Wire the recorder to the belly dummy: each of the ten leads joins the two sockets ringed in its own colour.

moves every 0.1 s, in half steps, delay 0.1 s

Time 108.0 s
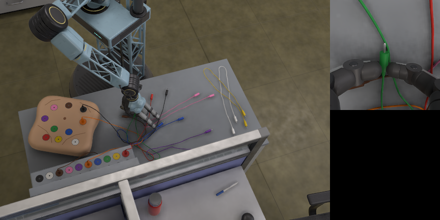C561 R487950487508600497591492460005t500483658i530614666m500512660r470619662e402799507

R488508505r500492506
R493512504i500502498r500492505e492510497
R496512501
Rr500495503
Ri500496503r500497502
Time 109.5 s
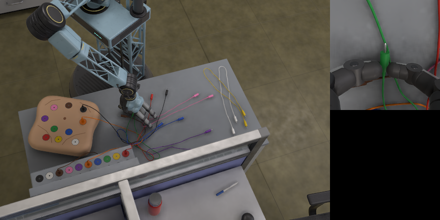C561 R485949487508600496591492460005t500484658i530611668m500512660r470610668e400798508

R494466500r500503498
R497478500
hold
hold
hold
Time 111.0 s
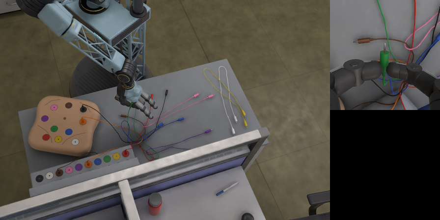C561 R482916479507599490596491475005t500484658i530614665m500512660r470615665e390779525

R466440387466436503500e446504523
R464452378463434497500e432524516
R465466377465436493500e421544510
R469482387468442491500e419564501
R472492397472448489500e420580493
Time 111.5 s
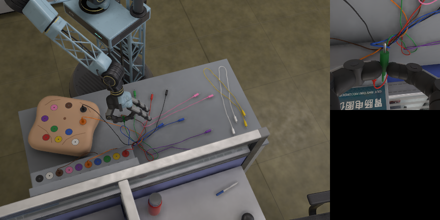C561 R474903449520593469594491532005t500484658i530614665m500512660r470615665e373787527

R474498406474454488500e421596489
R478500413478460487500
R480504425483464486500
R484502429484466487500
R481506432485466486500
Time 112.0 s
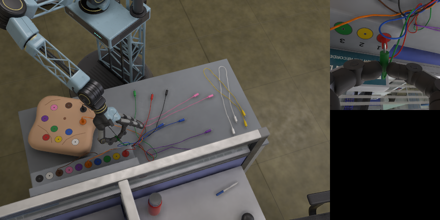C561 R469903427542584465574490567005t500484658i530614665m500512660r470615665e356813524

R480512438485466486500e465608488
R483520443487466485500e478600487
R487524451487466485500e488592486
R488544471488466484500e488598489
R490560488490468482500e491592492
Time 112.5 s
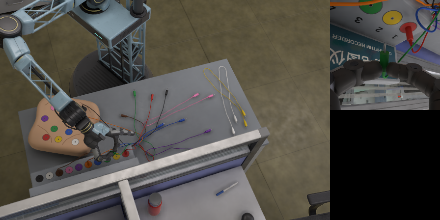C561 R465907412562574473549491587005t500484658i530614665m500512660r470615665e350840520

R493558501492478488500e493560498
R494542502495490494500e494532502
R497520503
hold
hold
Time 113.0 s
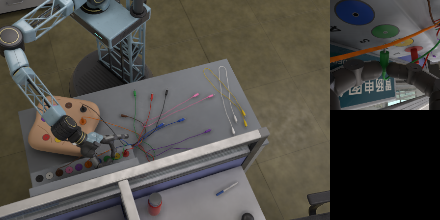C561 R464918412570568478537492593005t500484658i530614665m500512660r470615665e349849520

hold
hold
hold
hold
R497508503
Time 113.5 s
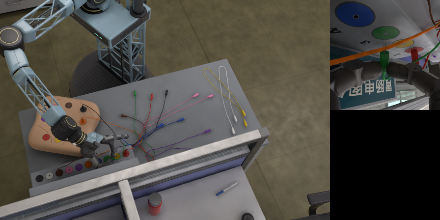C561 R464918412570568478537492593005t500484658i530614665m500512660r470615665e349849520

R494516505
R492518507
R491512505
hold
hold
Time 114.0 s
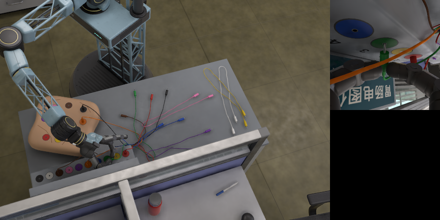C561 R463921413570568478537492593005t500484658i530614665m500512660r470615665e348851521

R498502501
hold
hold
Rm500494497
R497500503t500504498i500499501m500493496r500499501
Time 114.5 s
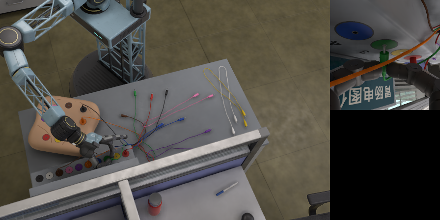C561 R463921413570568478537492593005t500484658i530614665m500512660r470615665e348850520

R494498502i500497502m500492496r500497502
R490496506t500505498i500495503r500496503
R485494507t500506497i500494504m500491495r500496503
R482494510i500494504m500490495r500495503
R482494510501498502500t500507496i500493504r500495503
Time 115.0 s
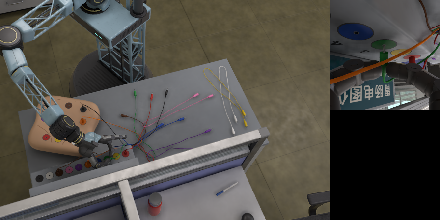C561 R461920414570568478537492593005t500483659i530610668m500511660r470611668e347850522

R482496510i500493504m500489494r500495503
R484496509501500502500t500508495i500493504r500493504
R488498508i500493504r500493504
hold
Ri500495502r500495502
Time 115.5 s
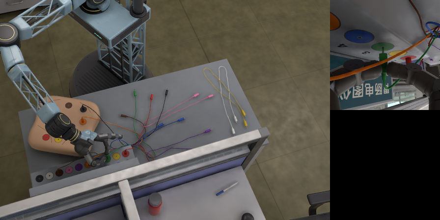C561 R457919416569569479536492593005t500483658i530600674m500512661r470602673e344848524

hold
Rr500496502
R498502501t500511494i500503499m500484490r500501500
R497502503501500502500t500511493i500506497m500483489r500504498
R497506503t500512493i500507496m500482489r500506497
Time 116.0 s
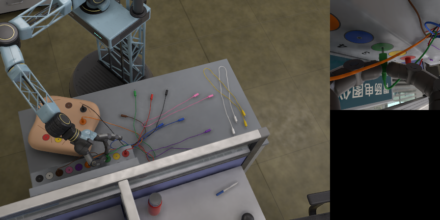C561 R456919416569569479536492593005t500484658i530597675m500512661r470598675e344848524

R498508501i500506497m500481488r500505497
R498510501t500507497i500501500m500490495r500501500
Rt500499500i500496502m500499500r500497502
Rm500501500r500496502
hold
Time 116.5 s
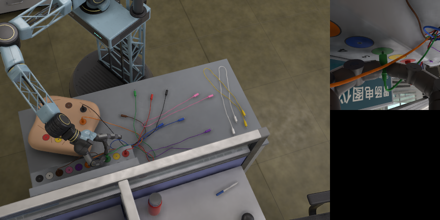C561 R456920417569569479536492593005t500484658i530600674m500512661r470601674e344849524

Rt500498500m500502500
Rt500496500i500511494m500505500r500511494
Rt500497500i500516491m500505499r500516490
Rt500499500i500516490r500516490
Ri500514490r500515489
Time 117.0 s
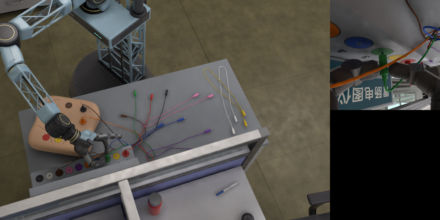C561 R456921416569569479536491593013t500480658i530610668m500516660r470610668e344849524

Ri500512491r500511491
R502500499i500509493r500508494
R506502498
R510502496
R512502495i500501499r500501499
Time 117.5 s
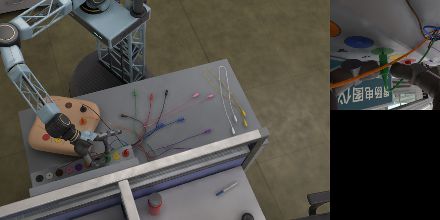C561 R456921416569569479536491593014t500481658i530624658m500517660r470624658e345849524

R509502495
hold
hold
Rt500502500m500498500
Rt500505500m500495500
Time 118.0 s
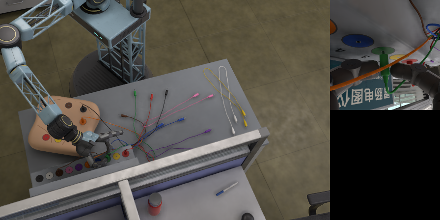C561 R458921415569569479536491593013t500481658i530624657m500517660r470625657e346849523

hold
Rt500500499m500499500
Rt500506496i500497503m500489494r500497503
Rt500512491i500493506m500479486r500493506
Rt500517488m500473480r500493506
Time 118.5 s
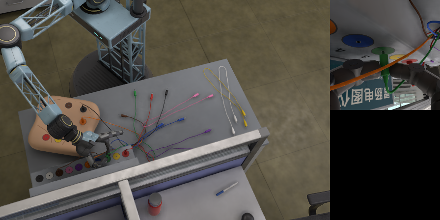C561 R458921415569569479536492593007t500483658i530622659m500513659r470622659e346849523

R498502501t500517489i500492506m500475482r500492506
R500506503t500518489i500492506m500474483r500492506
R498512504i500492506m500475484r500492506
R500518503i500492505r500492505
R500522503i500492505r500492505
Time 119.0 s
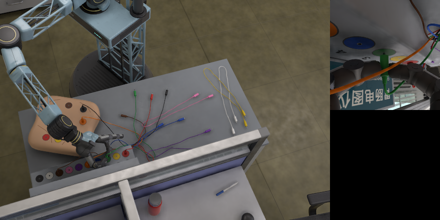C561 R458922415569569479536492593006t500484657i530610668m500513658r470610668e346850523

R500522503i500492505r500492505
Ri500492505m500474483r500492505
Rr500493504
hold
hold
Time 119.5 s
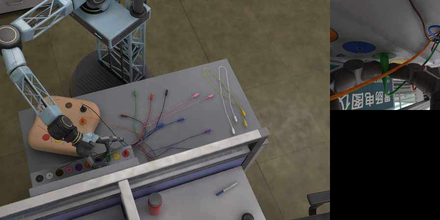C561 R458923415569569479536492593006t500484657i530600675m500513658r470599675e346850522

R500512503
R500508503r500498500
R500504503t500513493i500506496m500481489r500505497
R498500504t500503498i500514492m500494497r500516490
Rt500496500i500522485m500504501r500517490
R500500503t500495500i500519486m500506501r500516489
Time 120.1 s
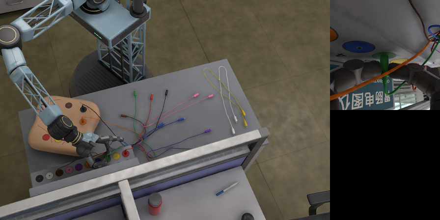C561 R458923415569569479536492593007t500483658i530609669m500513659r470607670e346850523

Ri500510492m500506501r500514490
R500500500t500497500i500505495m500504501r500510492
Rt500499501i500504496m500501501
hold
Rt500501500i500503497
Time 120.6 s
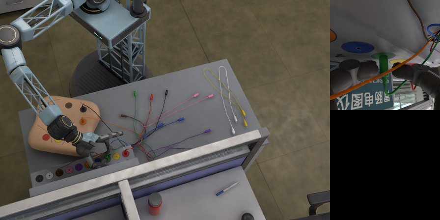C561 R458923415569569479536491593018t500479657i530621660m500519660r470624658e346850523

R497492503t500501500
R491478505
R487454506502508506500i500503497e489464515
R487432509507522515500e495426515
R498426513513532521500i500503497e512398505
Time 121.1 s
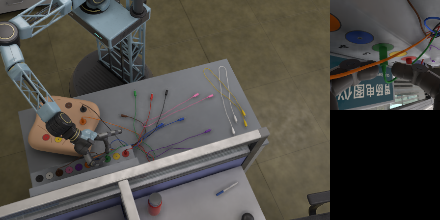C561 R455915416564573476543491590017t500479658i530619662m500519660r470624657e344842525

R513436518517536525500i500503497e530386498
R521450519519536526500i500506494e546396486
R536462527522536526500e562396480
R548478538524538524500e584388475
R562490547527540525500e604386471
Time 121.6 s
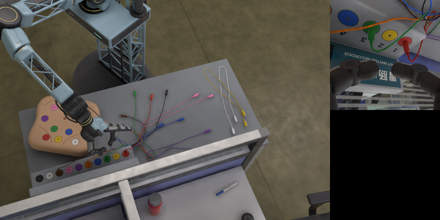C561 R461904423539588473571490570017t500479658i530619662m500519660r470624657e357815522

R574496555529544525500e619400466
R586496563535550525500e632420460
R595502571538556520500
R601508574540560516500
R599520578535564510500e610480466
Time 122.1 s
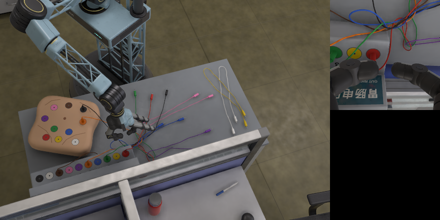C561 R480904437514598488594491533017t500479658i530619662m500519660r470624657e382798515

R601532577527566503500e596488473
R591548572516566500500e597468490
R580560565507564499500e599460499
R571568558502560499500
R559580550500558500500
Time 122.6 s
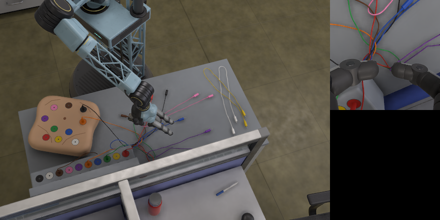C561 R503915456508600498597492475017t500479658i530619662m500519660r470624657e409790511

R548584543500554500500
R544582539499550498500
R537576534499546498500e569514488
R532576531499542498500
R525570523500538500500
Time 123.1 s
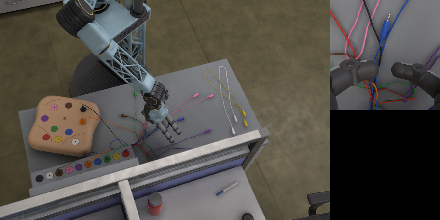C561 R515938467506600494573492432017t500479658i530619662m500519660r470624657e433791508

R513554512500528500500
R503532503499518498500
hold
R498502501
hold
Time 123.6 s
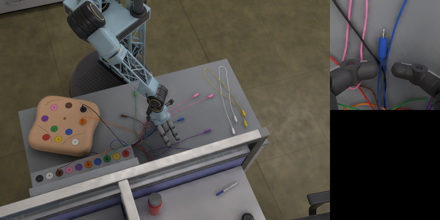C561 R517946468506600493563491423017t500479658i530619662m500519660r470624657e440793507

hold
R508506509500506500500
R514514517500512500500
R515522514500510500500
R505522506
R498514501
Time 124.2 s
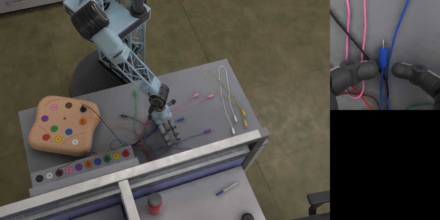C561 R519949471505600493558491419017t500479658i530619662m500519660r470624657e445794507

R501504502
hold
Rt500503500m500496500
Rt500505500m500495500
Rm500494500
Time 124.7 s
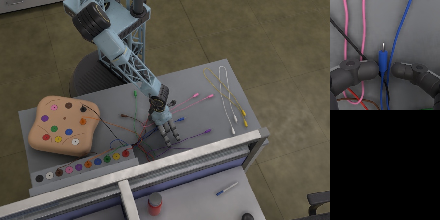C561 R519950471505600493558491419014t500480658i530619662m500517660r470624657e445795507

Rt500504500m500494500
Rt500504500m500494500
Rt500499500m500499499
Rt500502498i500504496m500495497r500497502
Rt500503498i500501499m500494497r500493506
